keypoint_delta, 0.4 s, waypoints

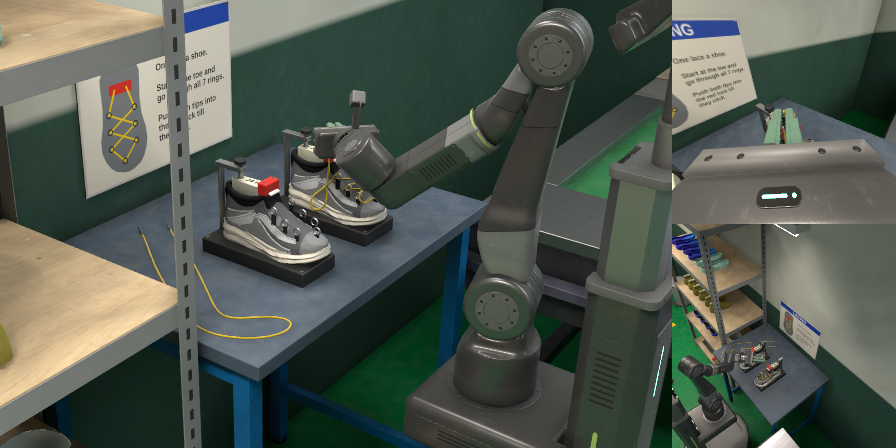R 14 644 1736, -22 12 97, 98 0 22, 4. Base. Camera 859, 1 44 90, 100 -3 0

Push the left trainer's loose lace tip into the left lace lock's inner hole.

R493529525504477503495477501 B500500500
